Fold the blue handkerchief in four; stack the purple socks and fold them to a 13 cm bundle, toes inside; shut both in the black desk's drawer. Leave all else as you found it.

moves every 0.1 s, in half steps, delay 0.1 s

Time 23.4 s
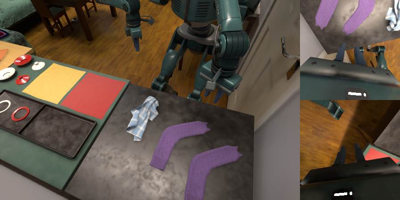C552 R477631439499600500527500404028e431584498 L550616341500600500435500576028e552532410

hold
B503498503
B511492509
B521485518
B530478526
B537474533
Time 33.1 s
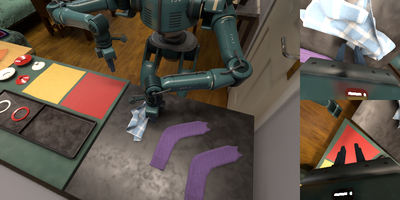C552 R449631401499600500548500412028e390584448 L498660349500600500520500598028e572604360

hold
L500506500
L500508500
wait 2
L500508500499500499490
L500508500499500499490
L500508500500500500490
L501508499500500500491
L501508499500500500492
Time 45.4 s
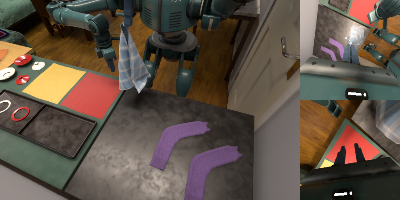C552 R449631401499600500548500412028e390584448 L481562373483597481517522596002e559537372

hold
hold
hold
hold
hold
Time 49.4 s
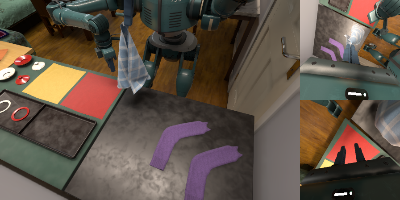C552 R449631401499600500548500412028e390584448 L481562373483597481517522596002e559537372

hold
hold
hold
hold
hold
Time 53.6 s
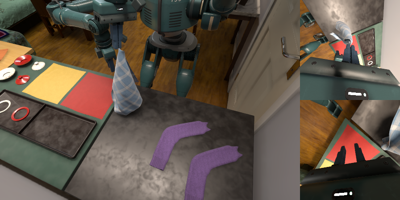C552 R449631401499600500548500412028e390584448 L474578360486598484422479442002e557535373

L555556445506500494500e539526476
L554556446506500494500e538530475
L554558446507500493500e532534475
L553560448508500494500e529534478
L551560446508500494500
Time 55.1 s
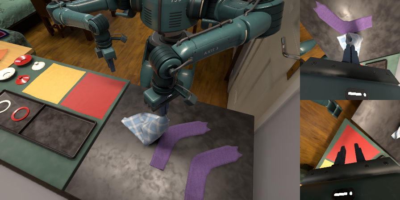C552 R449631401499600500548500412028e390584448 L507616326500600500420500440002e573556361

hold
R521504484500514500500 L507510484
R542506465500530500500 L512524467e493510496
R560510449500542500500 L517534456
R568510443499550499500 L517534453
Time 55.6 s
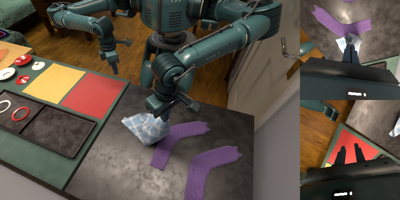C552 R456632394499600500530500404028e395584437 L509620320500600500420500440002e572559360

R572510442499554499500 L517536450
R574510440500554500500 L519536451
R574512440500552500500 L516532457
R574512440499552499500 L515526464
R572510442499552499500 L509518476
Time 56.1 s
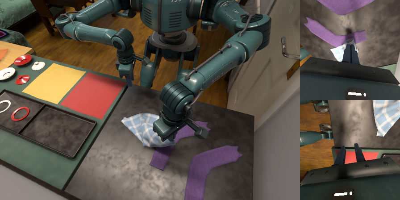C552 R477636378499600501479501402028e413586416 L513629308500600500420500440002e569566358

R572510442499554499500 L505510486
R574512440499554499500 L501504493
R572512439499552499500
R571516440499552499500
R569522442499552499500
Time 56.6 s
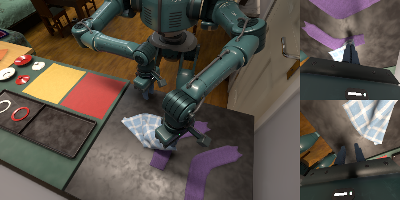C552 R497639361500600501434500425028e435588404 L514631306500600500420499440002e567568358

R568530443499550499500
R565534446500548500500
R551530458499538501500 L501500501501500499500
R533524471497526500500
R518516481499516499500
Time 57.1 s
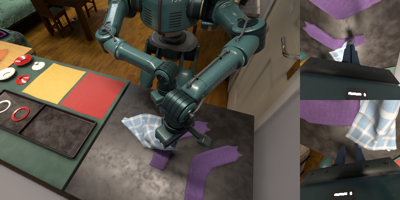C552 R512647348500600501410500456028e457591399 L514631306500600500420500440002e567568358

R511508488499508499500
hold
hold
hold
R500520494
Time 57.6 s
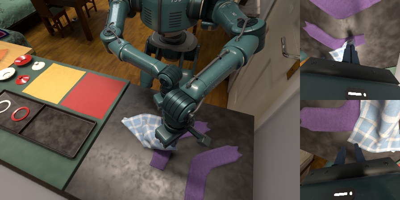C552 R513648347500600500409500460028e459591399 L514631306500600500420500440002e567568358

R501542490
R504552490
R503552491
R501540496
R500524497
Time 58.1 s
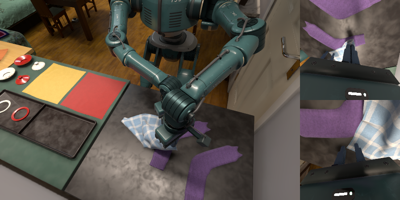C552 R514660345500600500409500459028e463597400 L514631306500600500420500440002e567568358

hold
R500504500
hold
hold
R500506500
hold
R500508500
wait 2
R500508500500500500490
R500508500500500500490
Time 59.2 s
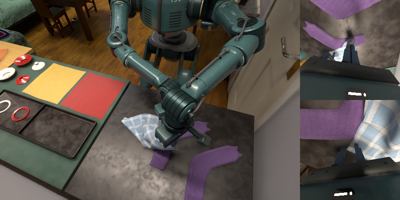C552 R514661344500600499409500459023e464597400 L514630306500600500420500440002e567568358

R500508500501500499490
R499508501501500499491
R500508503500500500493
hold
R500508500503500500495
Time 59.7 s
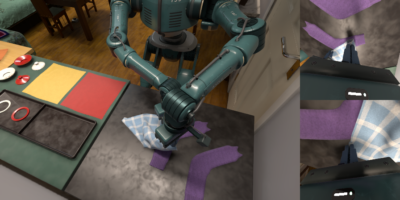C552 R514661344500600499409500459003e463597400 L514631306500600500420500440002e567568358

hold
hold
hold
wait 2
R497490503
R499472504
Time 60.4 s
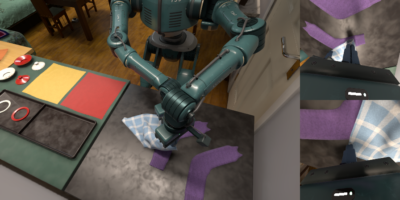C552 R514660345500600500409500459000e463597400 L514631306500600500420500440002e567568358

R499460504
R499462504
R499474501
R500486500
R499494501
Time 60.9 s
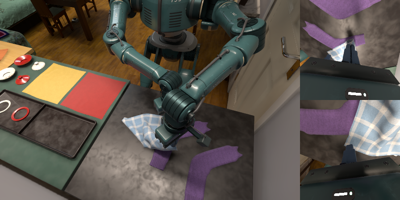C552 R513652345500600500409500459000e461593399 L514631306500600500420500440002e567568358

R499498501
hold
hold
R502504504500496500528
R503510508500492500500
R504514510500490500500
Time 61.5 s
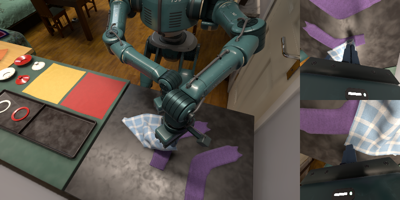C552 R514652346500600500410500457007e460593399 L514631306500600500420500440002e567568358

R504516510500490500500
R503524506
R500534503500496500500
R500534503
R500526500
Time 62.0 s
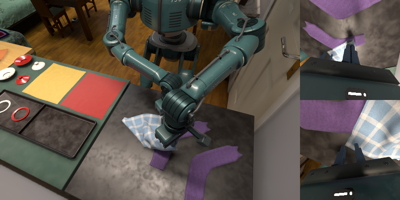C552 R514659348500600501413500452028e461597400 L514631306500600500420500440002e567568358

hold
R500506500
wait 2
R500506500500500500490
R500506500500500500490
R500506500500500500490
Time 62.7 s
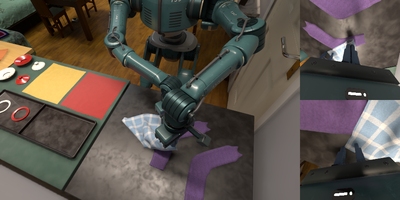C552 R514661348500600500413500451021e461597400 L514631306500600500420500440002e567568358

R500506500500500500491
R500506500500500500491
R501506501500500500495
hold
hold
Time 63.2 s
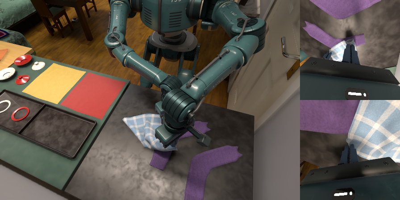C552 R514661348500600500413499451000e461597400 L514631306500600500420500440002e567568358

R499506501
hold
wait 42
R493486502
R486464500
R484450499
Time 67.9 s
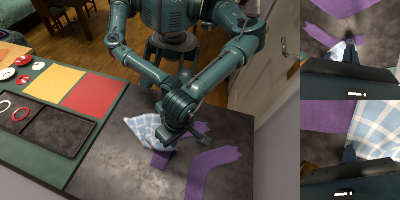C552 R513659348499600500413499451000e459596400 L514631306500600500420500440002e567568358

R487452499
R490468499
R494482500
R497492500
hold
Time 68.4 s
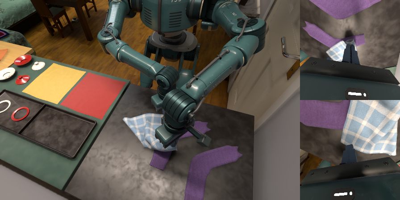C552 R511650348500600500413500451000e456592399 L514631306500600500420500440002e567568358

hold
R506506500500498500530
R511512500500494500500
R514516500500494500500
R513518501500494500500
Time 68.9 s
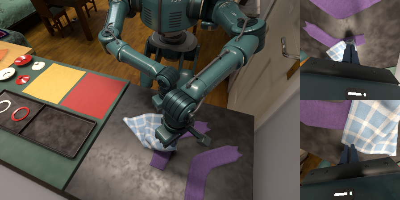C552 R512651348500600500414500449016e458592399 L514631306500600500420500440002e567568358

R510524501500494500500
R507528498
R504530498500498500500
R501530501
R500526500
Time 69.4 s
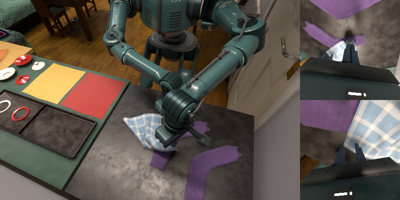C552 R514658348499600500416500446030e461596400 L514631306500600500420500440002e567568358

R500520500
R500512500
hold
hold
R500508500500500500490
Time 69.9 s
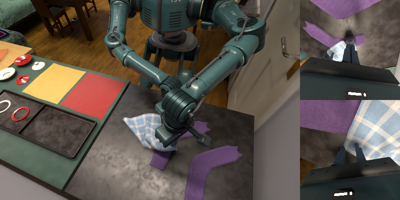C552 R514661347500600500416500446030e461597400 L514630306500600500420500440002e567568358

hold
hold
hold
R497508500500500500490
R497508500500500500490
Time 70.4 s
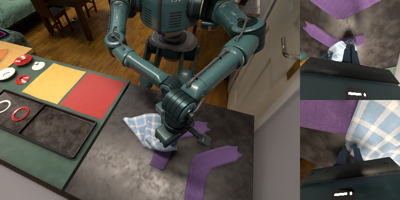C552 R515661347500600500416500446012e461597400 L514631306500600500420500440002e567568358

hold
hold
R497508500501500501495
R497508500501500501495
hold
hold
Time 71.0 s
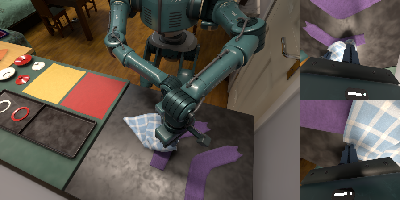C552 R514661347500600500416500445003e461597400 L514630306500600500420500440002e567568358

hold
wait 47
R473486496499496499500 L493488502501496501500
R446462493497490497500 L489474506503490503500
R429442490497486497495 L483464509502488504500
R423432491497484497500 L483460512502486504500
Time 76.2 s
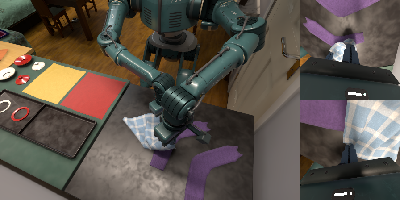C552 R504654346501600498420500440002e450593400 L512626307498600501424499436002e567566358

R419428489497484494500 L483460512503486503500e490476504
R416428489497484494500 L483458512504486504500
R416430489497484497500 L483458512504484504500
R419430489497484497500 L485460510504484504500
R422428489498484496500 L482458510504486504500
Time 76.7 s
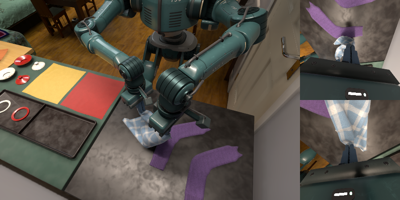C552 R482634344506600495430501428002e431584405 L507614310494600504434499425002e565560360

R421426491498482496500 L482456510502486504500
R426424490497482497500 L485456510502486504500
R432420490496484496500 L486454509504486504500
R436416492496484496500 L486448509504486504500
R438414493497484497500 L486448509504486504500e486474512
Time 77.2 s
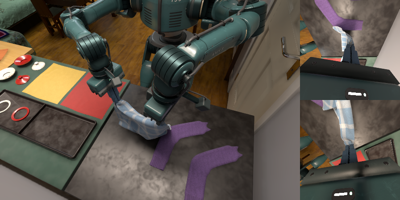C552 R462612341511599494443501418002e422574410 L503601313489599506445499417002e563556361

R443410493497484497500 L489446509504486504500
R448410494497482497500 L490446507503484503500
R453418500497484497500 L492454512502486504500
R463436509497486497500 L498470520502488504500
R488480530499492499500 L514498535501492501500
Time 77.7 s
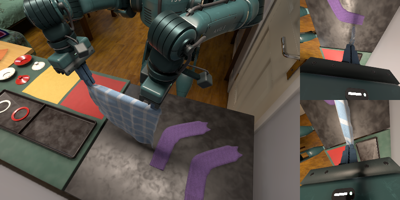C552 R448589341516598493457500410002e422563413 L500588317484599507456500410002e562550364

R511522549 L525528552
R523546563e443524537 L533546561
R527554570e444524541 L536554567
R530562576e450528541 L539560573e579506509
R533566578501500501500 L541564575e575508514
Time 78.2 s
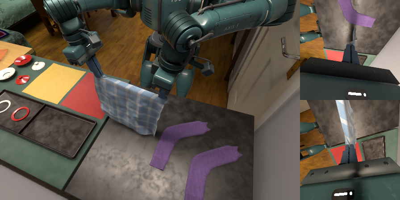C552 R455600358516598492458499409002e408569422 L508600334484598507457499409002e583550365

R535566583 L541566578e570514514
R535566583 L542566581e564518514
R536566584 L543564582501500499500e560518516
R536566587 L543562585e556518517
R536562590 L543560585e553518517
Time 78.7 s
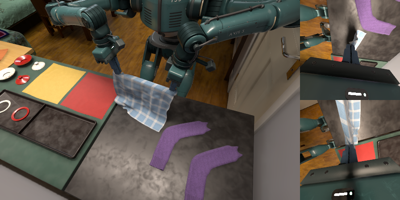C552 R466617380516598492458499409002e399578431 L518617357484598507458500409002e600554369

R536560590e486534517 L545558587e547518517
R539558592e492536512 L545556589e544520517
R539552590 L543550588e537520516
R532542577 L537540574e529516513
R524532559 L530532556e521514509
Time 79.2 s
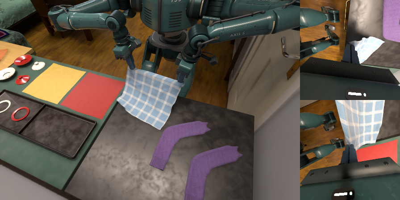C552 R476631403516598492458499409002e397585434 L529631379484598507458499409002e611559373

R515522539 L519522535e514508505
R508514524 L513512521
R503508514
hold
L503502500
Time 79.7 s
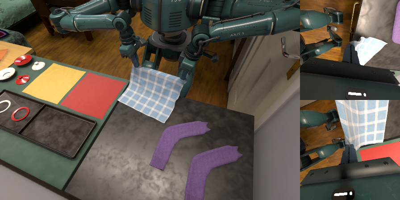C552 R479634408516598492458500409002e398587434 L532633384484598507458500409002e613560374

hold
R499500501501502501500 L503502500501500499500
R496500499504512501500 L498500493503496497500
R493500496508520500500 L493500485504488493500
R491500495511528500500 L488500478505484491500
R487500493511534500500 L484500474507482490500
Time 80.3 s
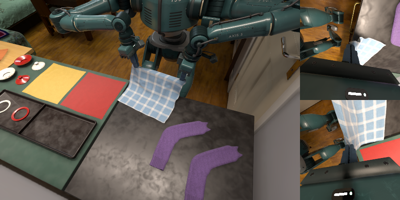C552 R477633407516599495446505416002e398587434 L530633382487599509465504406002e609559371

R488500492511534500500 L485500472508480488500
R488500492514534500500 L484500474508480488500
R490500490514536500500 L482500472507480490500
R488502489514536500500 L484502471507480490500
R486506486514536497500 L484506468508478488500e464492485
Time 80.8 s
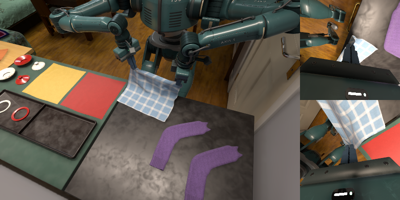C552 R474633403516599501422514439002e398587434 L524633374493599515484514402002e600558367

R481514479514536497500 L479512464510476490500e457488487
R478524471514534494500 L475522457511474494500e457490487
R474532464512532490500 L475532451513470495500e456500485
R471538458510530487500 L472540448515472495500e456520480
R469546457511526486500 L470546447518476495500e457540476
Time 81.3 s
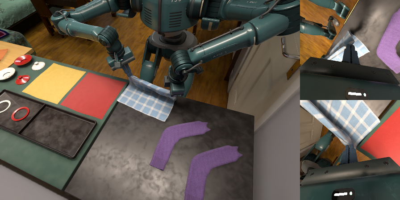C552 R468640394526596506410527467002e396591438 L517639363494596526510526404002e588558363

R469552457512520484500 L472550446520482497500e454550476
R472556457509516481500 L472556446520486500500e454558478
R472560460507510481500 L472560448520492502500e451566481
R474560464507504484500 L476560452516498504500e450564486
R481550471504500490500 L482552464511500503500e457552493
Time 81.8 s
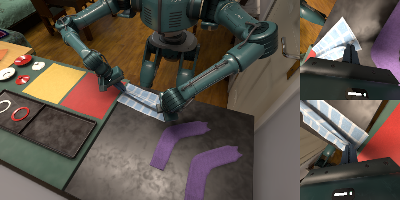C552 R461654382543590510413544480002e397600440 L508654349490590543520544413002e574574357

R487536482501500493500 L489538473507500501500
R493522493 L497522486
hold
hold
hold
R503494500 L500494500
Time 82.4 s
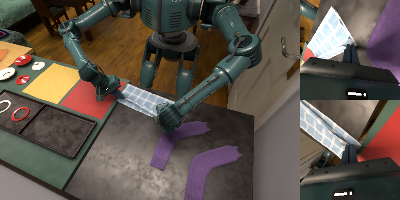C552 R459659379546588510414547479002e398603439 L506659346489588546520547414002e570579357

R507486498 L496484502
R507484498 L496484502
R507488498 L497490503
hold
hold
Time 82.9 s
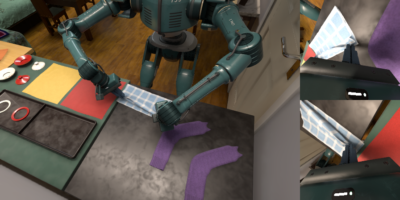C552 R460656379546588510414547480002e398602438 L505656346489588546520547414002e570578357

L500500500
hold
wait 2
R502512504 L504506498
R502520507500500500516 L508512500
L510514498
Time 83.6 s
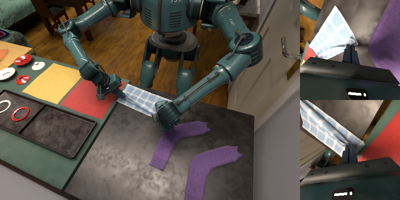C552 R461658379546588510414547480008e398603439 L506657346489588546520547414002e570578357

L508512497500500500516
R499496499 L504506498
R497496497499500507500 L501498501
R488500492495500526500 L501496499
R478504485490500543500 L500498494493500499500
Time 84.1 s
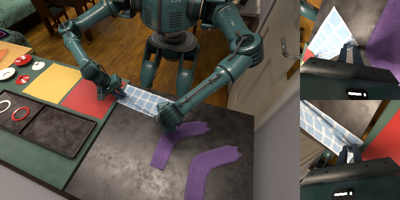C552 R460658379538592509410539479018e398601437 L507658346489588546520547414018e571579357

R470500479487500548500 L497500486474502495500
R470490479488502547540 L497502475457500490500
R481466485492502537540 L495502465452500487500e483446506
R500442489495506523540 L495494462453500488518e475440509
R532436495497522511537 L499468472463500492500e474422516
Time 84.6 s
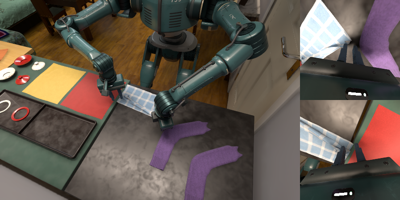C552 R454651374502600500402502480038e402592429 L506658338498599511522511403019e568567358

R562444499500540503500 L508444483477504495500e478412523
R582462501500550500500 L527442489489524497500e510432521
R589480499500556500500 L542450496496546499500e557480507
R592498499501556499500 L552460500500554500500e583512499
R586508499501552499500 L555468500500556500500e586522502
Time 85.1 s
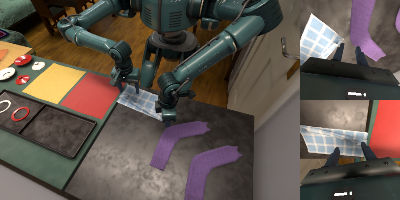C552 R476642374500600500403500526066e414589416 L514644336500600500494500400036e576555362

R566522500500540500500 L557474501500556500500e577520507
R545530499500528500500 L557478501501554499500e567512511
R525524499501516499500 L557478501501554499500e560504516
R514514500499508499500 L557480501500556500500e557512516
R506506500499504499500 L557480501500556500500e558520517
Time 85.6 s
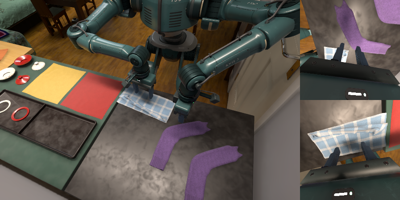C552 R487648373500600500413500548066e422593411 L530637336500600500443500418036e596559365

L554480502501552499500e556516520
R500500500 L544484500501542499500e537508516
L531488499499530499500
L518492501499520499500
L510496501500512500500
